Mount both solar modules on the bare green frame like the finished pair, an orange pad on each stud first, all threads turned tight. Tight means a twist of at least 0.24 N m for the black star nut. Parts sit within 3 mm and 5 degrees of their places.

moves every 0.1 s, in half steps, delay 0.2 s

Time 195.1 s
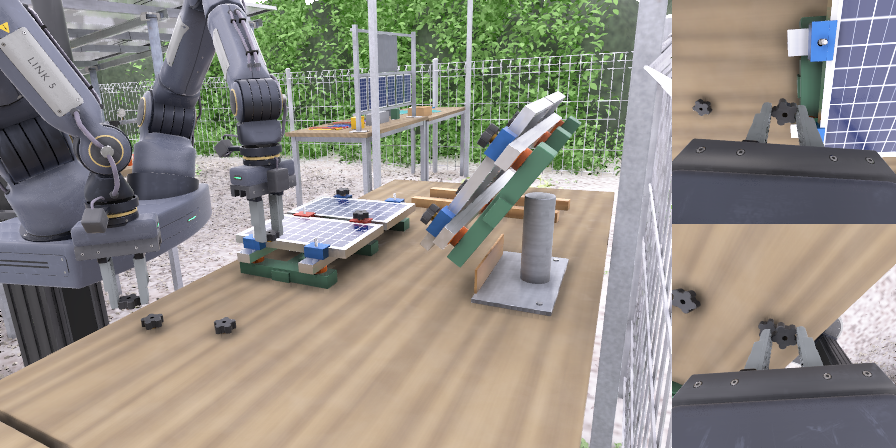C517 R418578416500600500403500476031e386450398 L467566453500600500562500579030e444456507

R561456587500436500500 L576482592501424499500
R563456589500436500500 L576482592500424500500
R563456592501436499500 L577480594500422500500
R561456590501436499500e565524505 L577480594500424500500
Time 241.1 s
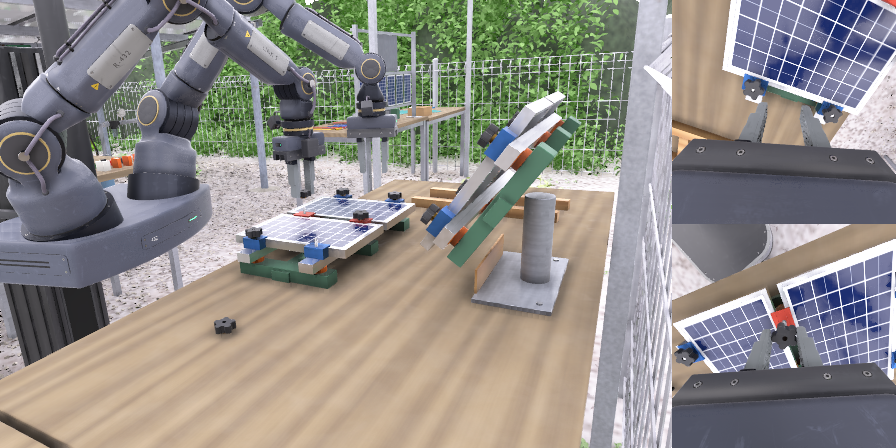C517 R479561510500600500570500571031e437463458 L520556536500600499404500527041e454453539

R497518497
R499516499
R497514500
hold
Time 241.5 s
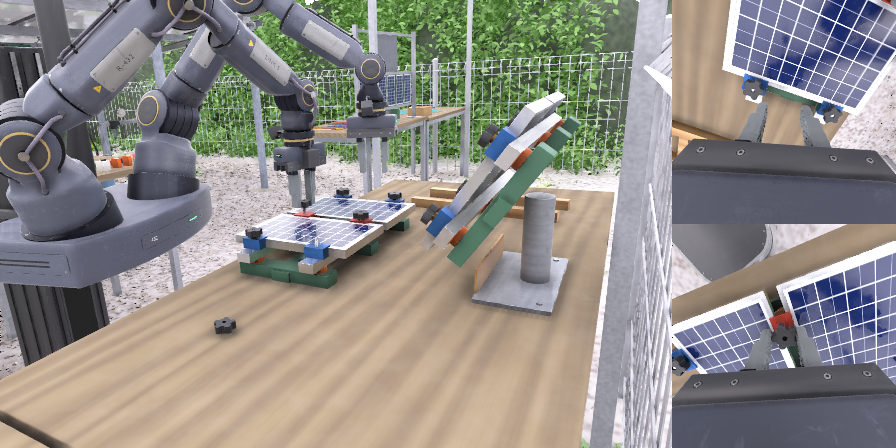C517 R479567510500600500570500571031e438465459 L520556536500600499404500527041e454453539

hold
hold
R499500499501500499511
hold
hold
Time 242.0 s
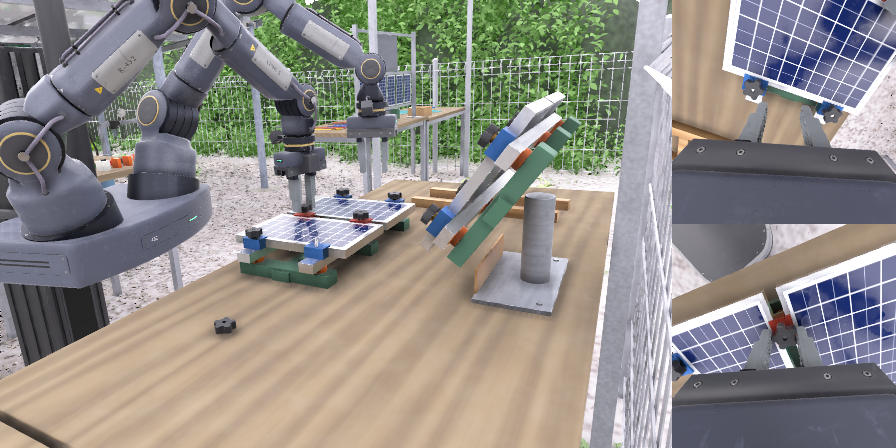C517 R479569510500600500570500571031e439466459 L520556536500600499404500527041e454453539

R499500499500500500500
hold
hold
R497486497501500499506e499498489
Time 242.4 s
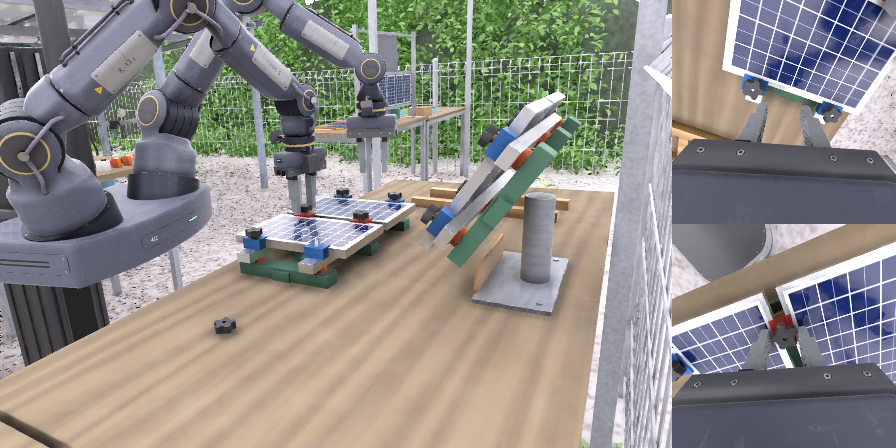C517 R479570510500600500570500571041e439466459 L520556536500600499404500527041e454453539

R495466493500498500500
R488456468500488500500 L487498494500500500505
R478454435500472500500 L469498483500504500500
R471466401500460500500 L443500465501508499500
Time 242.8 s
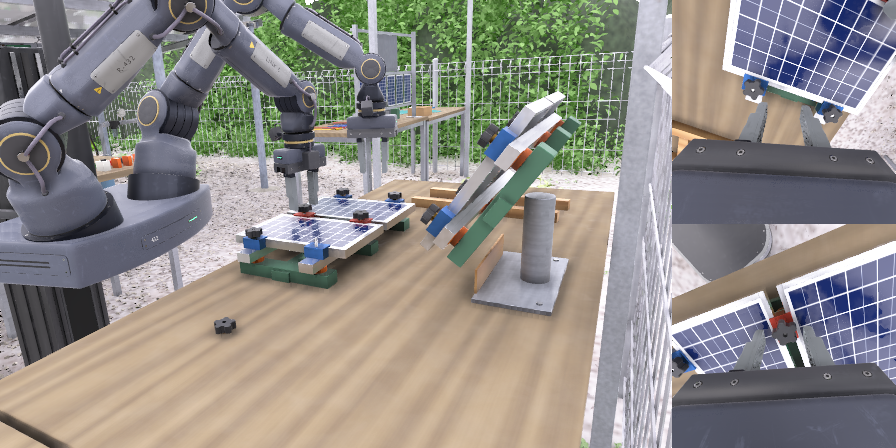C517 R479568510501600500570499571048e438465457 L520556536500600499404500527041e454453539

R466484383500452500500 L417502446501510499500
R464496379500450500500e467480400 L400502437501512501500
R463498377500448500500e461486400 L392502435501514501500
R464500379500448500500 L392504435500514500500
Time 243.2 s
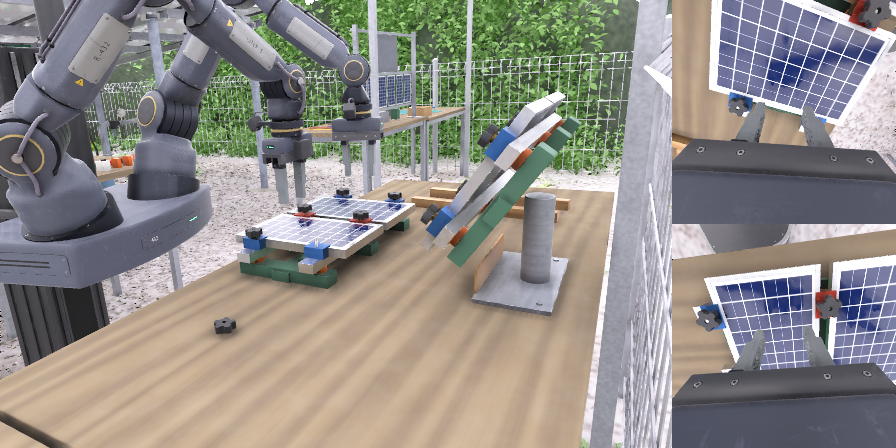C517 R474560490501600500548499588048e432457440 L508556529501600500405501532046e447448537

R464500379499450501500 L401504440500514500500
R465500377499448501500 L420508452500512500500
R464500379500448500500 L443516468500508503500
R464500379499448499500 L468516482
